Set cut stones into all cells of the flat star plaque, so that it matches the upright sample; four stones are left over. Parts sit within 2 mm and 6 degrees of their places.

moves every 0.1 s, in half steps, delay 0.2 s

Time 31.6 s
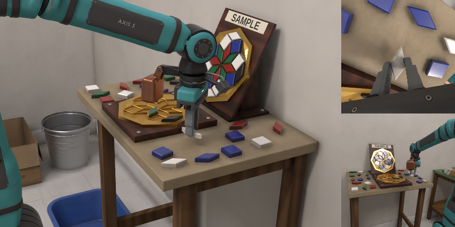C524 R516632534500600500462500407025

R491490663500528500500
R490494665502528499500
R491500663503528501500
R491504658503526501500
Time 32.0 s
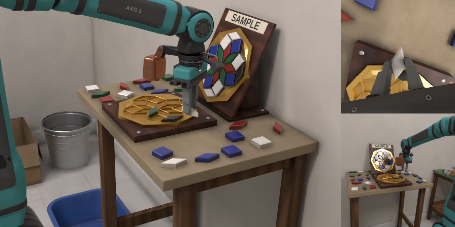C524 R516628556500600499450499413025

R490512641503524501500
R493520616502520499500
R493520581502514499500
R495516545
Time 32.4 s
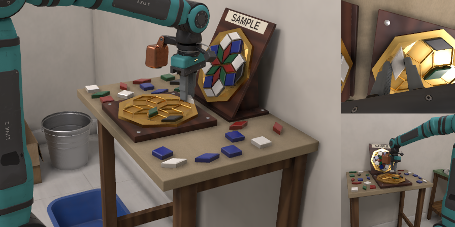C524 R515629579500600499439499421025

hold
hold
hold
R500498500
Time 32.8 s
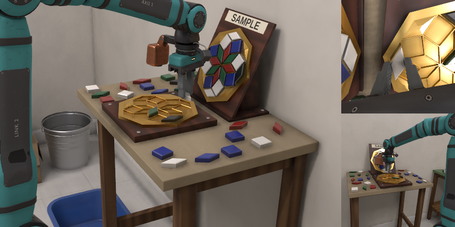C524 R514632586500600500435500424025

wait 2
R499510498
R499522498
R499530498
R499530498
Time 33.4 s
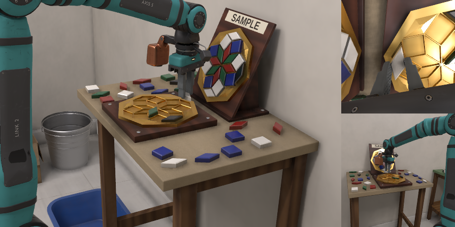C524 R514632587500600500435500424025

R499522498
hold
hold
hold
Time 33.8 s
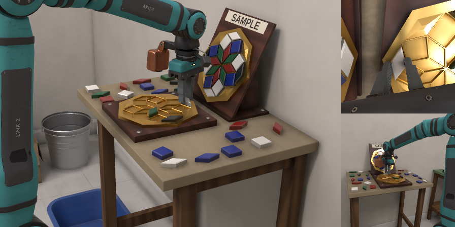C524 R514637587500600500435500424025

R499498498500502500510
R499498498500502500506
hold
R499498498500500500500
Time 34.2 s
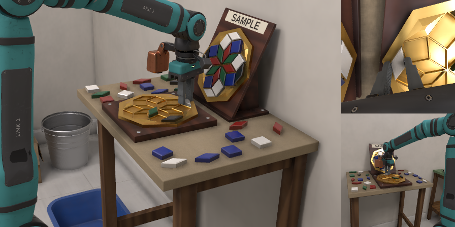C524 R514637587500600500435500424033

R500494500
R498480505
R496464517
R491458551
R485462587
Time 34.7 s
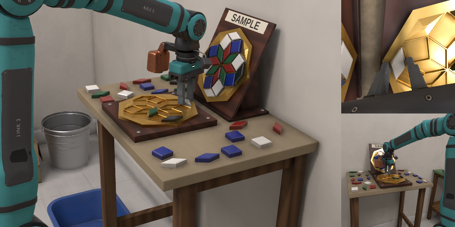C524 R514636587500600500435500424031

R478474622
R471486641
R470494650
R471496651500496500500
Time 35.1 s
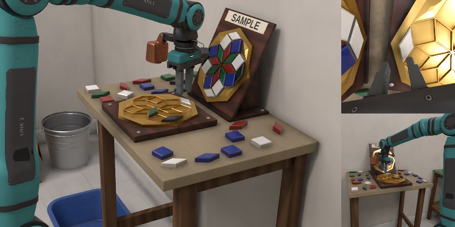C524 R513632597500600500435500424031

R476498654500482500500
R482498653502464499500
R495502652503438501500
R505506646503418501500
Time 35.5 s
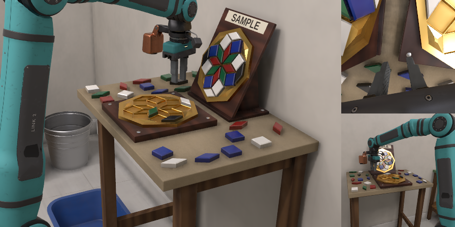C524 R509631619500600499436499423031

R512516621503410501500
R514524594503416501500
R511522556502440499500
R506512530
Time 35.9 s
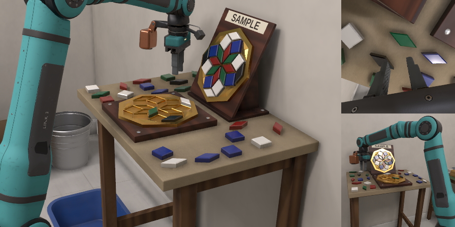C524 R510632643500600499472499404031

R502504510500484500500
hold
R500498500
hold
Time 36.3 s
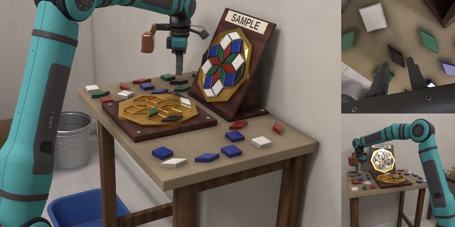C524 R511635649500600500492500400031

R499502498
R500518500502502499500
R500536500502504499500
R500546500
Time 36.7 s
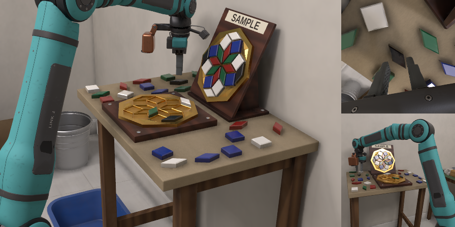C524 R511635649500600499493499400031

R500544500
R499530498
hold
hold
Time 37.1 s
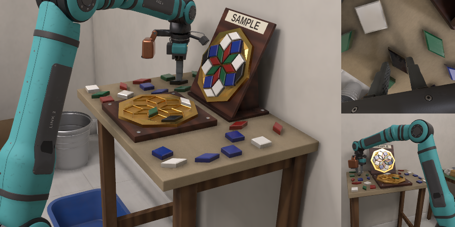C524 R511642649500600500491500400031

hold
hold
hold
hold
hold
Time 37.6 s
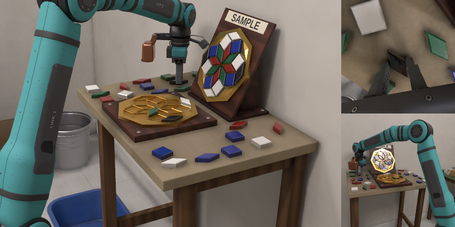C524 R511643649500600500491500400031

hold
hold
R498496496500500500469
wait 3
R499486498
R499468498
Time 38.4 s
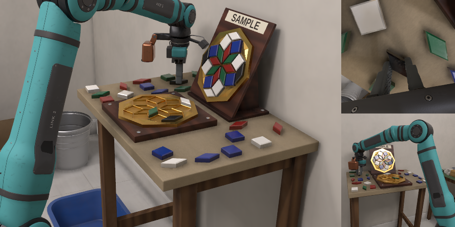C524 R511643649500600500491500400025

R494442485
R483416464500498500500
R464412431500494500500
R448428398500490500500
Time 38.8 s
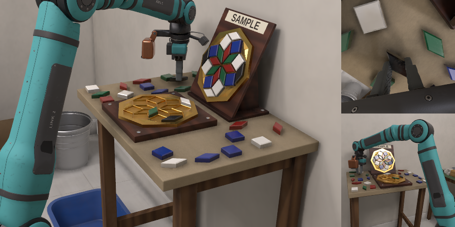C524 R510638648500600500491500400025

R434454374500488500500
R427476359500488500500
R425488354498488501500
R424494352498488501500
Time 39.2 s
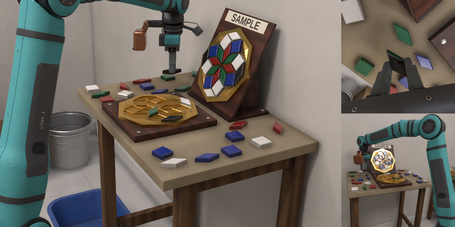C524 R502629632500600500497500400025

R425498354498486501500
R426502356500486500500
R432508370500488500500
R445518395500490500500
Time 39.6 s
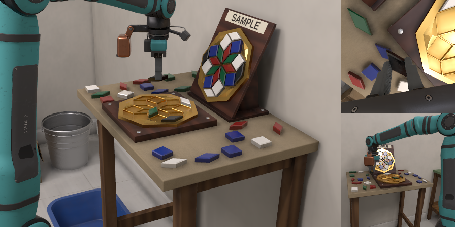C524 R491629611500600500504500400025

R462520427
R478516457
hold
hold
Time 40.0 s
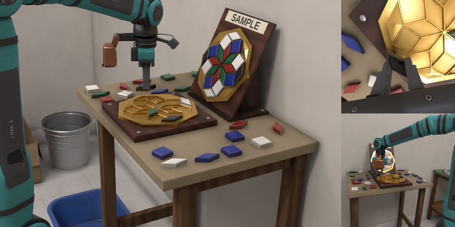C524 R484631598500600500508500400025

hold
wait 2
R501510497
R502522499
R502530499
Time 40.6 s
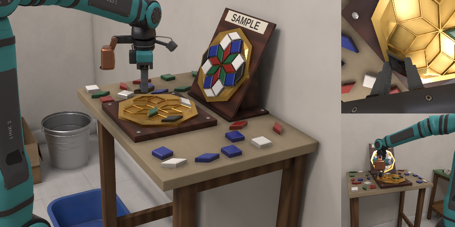C524 R483632597500600500508500400025

R500530500
R499520498
hold
hold
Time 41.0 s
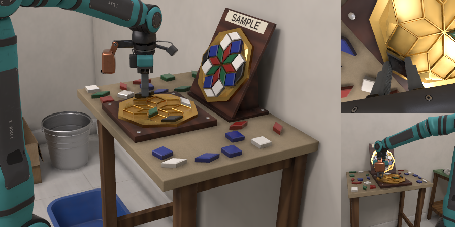C524 R483636597500600500508500400025

hold
hold
R499498498500500500510
R499498498500500500506
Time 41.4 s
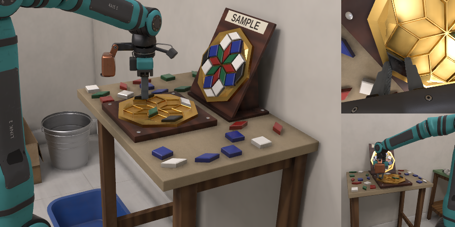C524 R483637597500600500508500400025

hold
hold
R499494498
R494480500
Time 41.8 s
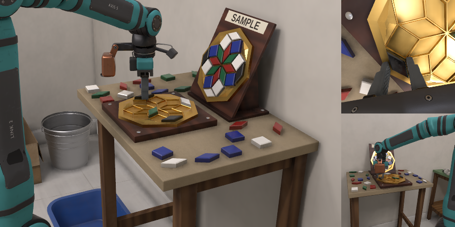C524 R483637597500600500508500400031

R483464507
R451458523500496500500
R417462540500492500500
R384474555500488500500
R364484564500484500500
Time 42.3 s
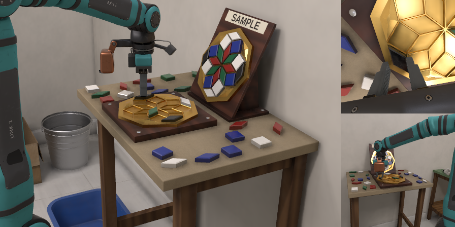C524 R480633599500600500509500400031

R357496567501484502500
R361504566501484502500
R382516554501484502500
R409524541501486502500
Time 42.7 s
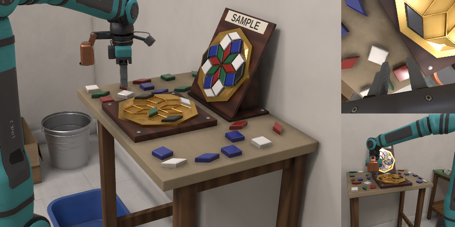C524 R461631608501600500516500401031

R441522525
hold
hold
hold
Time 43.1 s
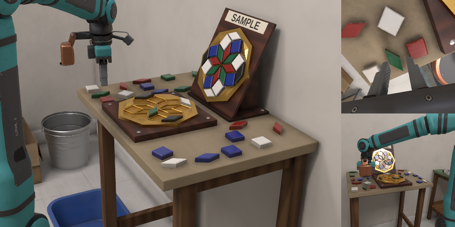C524 R448634615501600500522500403031

hold
hold
R498520501
R496538502
R496550502
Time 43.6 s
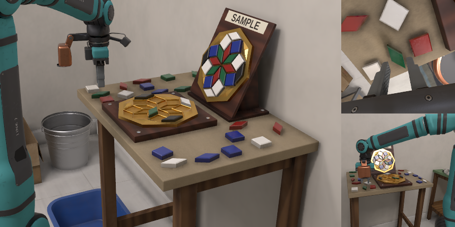C524 R447635615500600500523500403031

R496546502
R497530499
R499516498
hold
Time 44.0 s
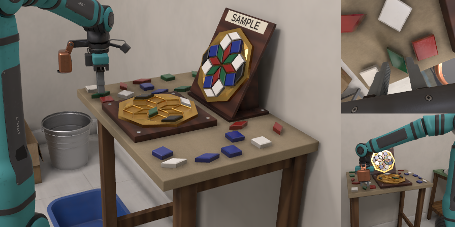C524 R447642616500600500523500403031

hold
hold
hold
R499498498500500500469
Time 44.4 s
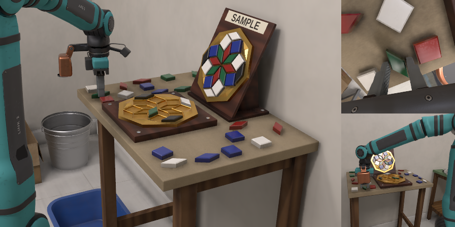C524 R447643616500600500523500403031

hold
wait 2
R499488498
R499470498
R507446491500506500500
